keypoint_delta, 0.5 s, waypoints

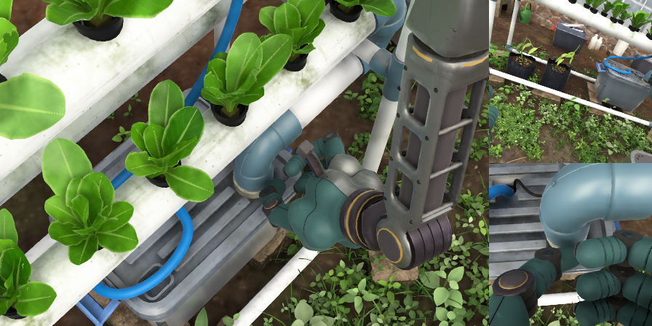R 35 1228 608, -48 69 54, 74 -1 67, 0, tips 0 0 232, 37 18 173, 0 18 173, -37 18 173. L 109 1060 -389, -71 7 70, 63 -37 68, 202, tips 0 120 232, 37 -117 234, 0 -117 234, -37 -117 234. Camera 1607, -2 88 47, 100 2 0

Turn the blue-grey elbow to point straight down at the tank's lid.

R558459434494492506494492506t500499500i500500500m500500500r500500500 L500500500500500500500500500
